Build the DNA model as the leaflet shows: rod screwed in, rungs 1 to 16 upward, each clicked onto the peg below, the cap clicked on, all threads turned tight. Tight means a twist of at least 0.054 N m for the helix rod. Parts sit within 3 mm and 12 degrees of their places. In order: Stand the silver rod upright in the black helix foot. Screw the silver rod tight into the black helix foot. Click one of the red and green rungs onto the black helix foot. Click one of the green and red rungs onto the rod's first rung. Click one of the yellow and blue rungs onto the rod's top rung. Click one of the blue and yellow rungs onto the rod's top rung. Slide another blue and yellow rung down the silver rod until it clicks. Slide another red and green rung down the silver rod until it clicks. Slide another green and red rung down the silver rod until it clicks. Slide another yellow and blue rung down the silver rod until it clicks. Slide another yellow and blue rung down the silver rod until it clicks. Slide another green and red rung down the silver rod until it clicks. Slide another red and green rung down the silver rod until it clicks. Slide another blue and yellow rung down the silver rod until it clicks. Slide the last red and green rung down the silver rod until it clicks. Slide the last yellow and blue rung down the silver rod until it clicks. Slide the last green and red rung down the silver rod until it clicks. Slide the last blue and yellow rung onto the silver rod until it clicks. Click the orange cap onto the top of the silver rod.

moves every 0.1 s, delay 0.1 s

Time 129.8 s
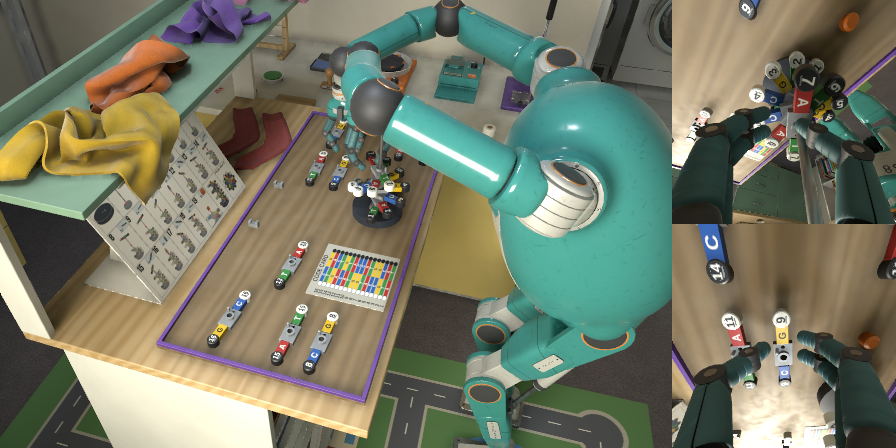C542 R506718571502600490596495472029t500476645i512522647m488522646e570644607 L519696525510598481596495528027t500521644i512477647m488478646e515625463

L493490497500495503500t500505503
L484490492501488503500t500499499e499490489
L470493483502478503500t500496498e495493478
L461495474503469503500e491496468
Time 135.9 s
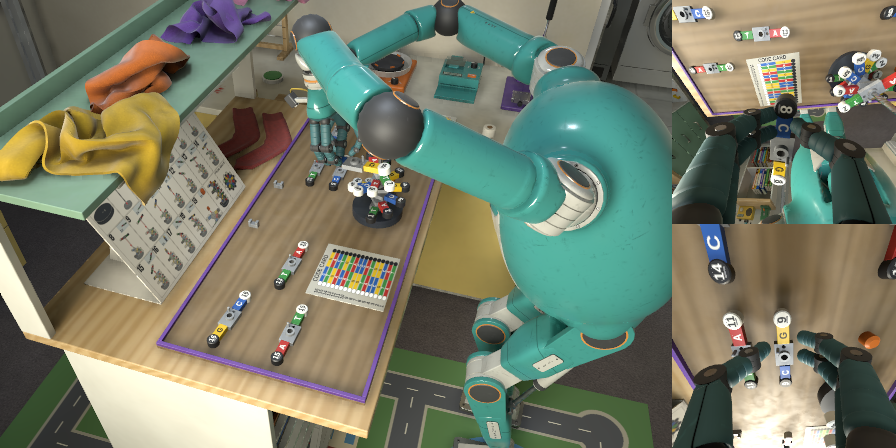C542 R505718571502600490596495472029t500476645i512522647m488522646e570643607 L499665484519597486548503588012t500515645i512486646m488485646e517609427

L516487557
L517488558500502500500e513496558
L518489556
L517491551500501500500
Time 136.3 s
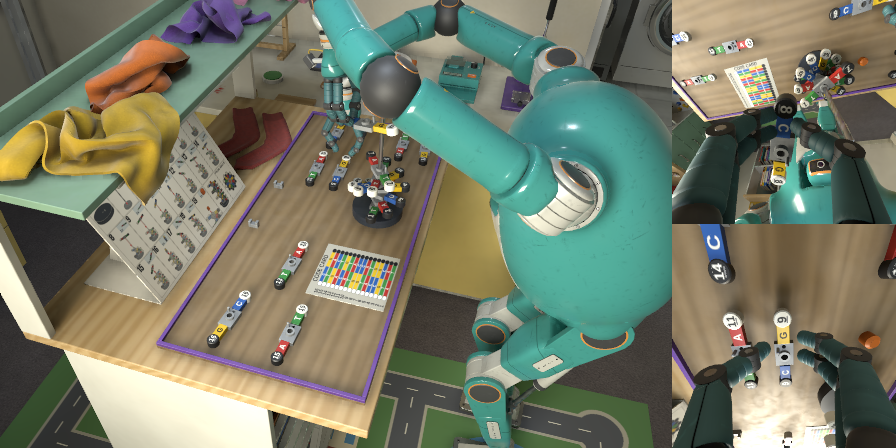C542 R505718571502600490596495472029t500476645i512522647m488522646e570644607 L507657512519597482558503581012t500515645i512486646m488485646e520608452

L515496538500501499500
L513500524
L508503510
L504504501
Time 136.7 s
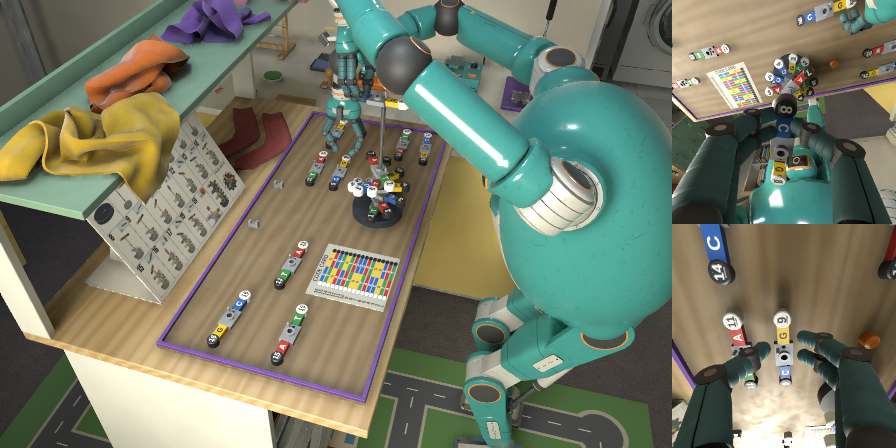C542 R505718571502600490596495472029t500476645i512522647m488522646e570644607 L513655529520596481559503580012t500515645i512486646m488485646e527610471

hold
L500500499
hold
hold
L501504500498500501500
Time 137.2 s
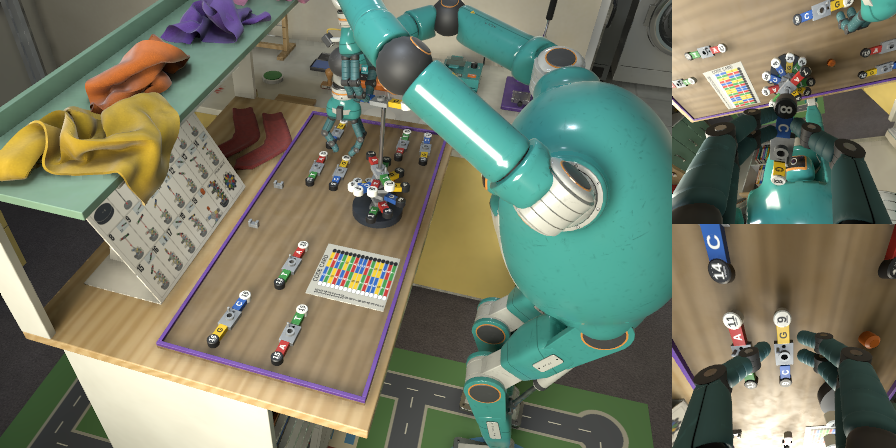C542 R505718571502600490596495472029t500476645i512522647m488522646e570644607 L515656530520596482559503581012t500515645i512486646m488485646e527610470

L501508500497499502500
L503507499498499503500
L504502497501499504500
L504499497505500507500
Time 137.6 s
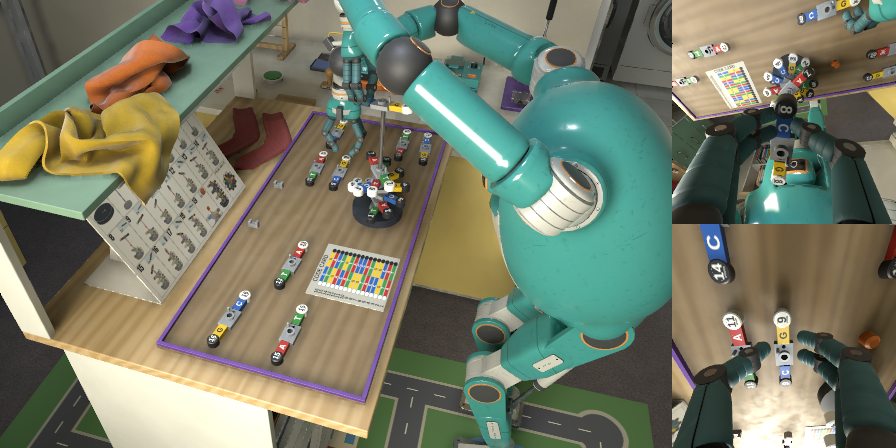C542 R505718571502600490596495472029t500476645i512522647m488522646e570644607 L515659530517596479558507581012t500515645i512486646m488485646e527610470

L503499498507500509500
L501502499507500508500t500479490i500518492m500519492
L501504500505500505500
L500503500502500503500
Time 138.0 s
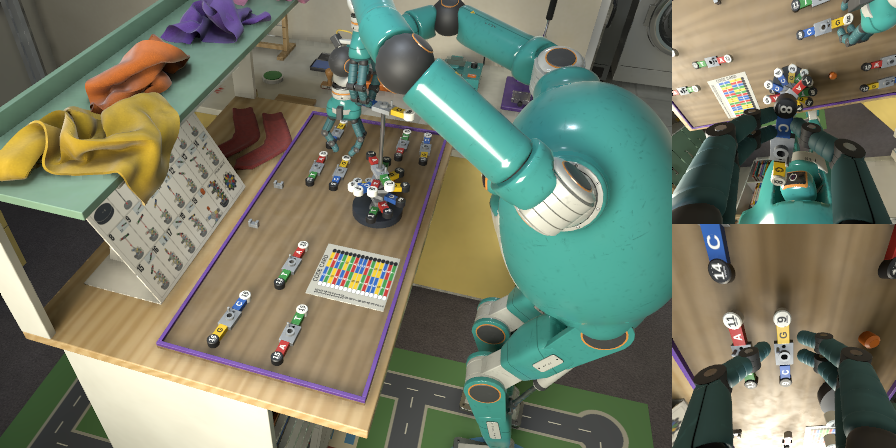C542 R505718571502600490596495472029t500476645i512522647m488522646e570644607 L516658529507599487557507582012t500515645i512486646m488485646e526606463

hold
L500500500
hold
L500503500
L500522500e496505498
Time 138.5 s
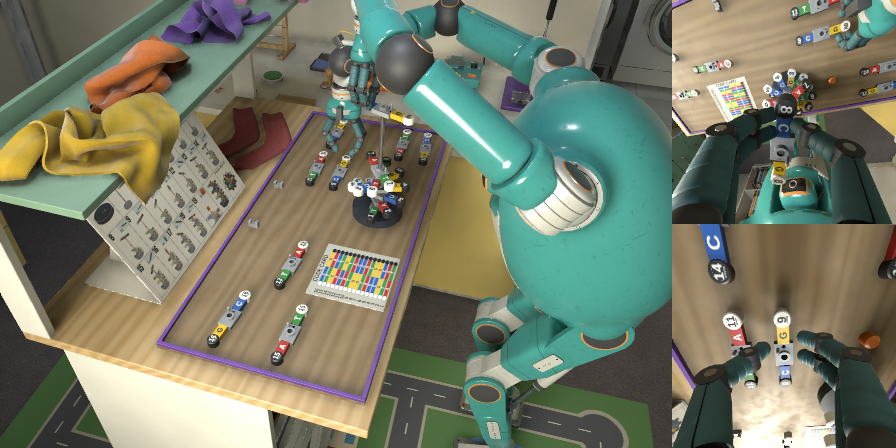C542 R505718571502600490596495472029t500476645i512522647m488522646e570644607 L516659529504599490557506582012t500515645i512486646m488486646e526605461

L499542500501500499500e491511497
L499550500
L499549500
L500549500
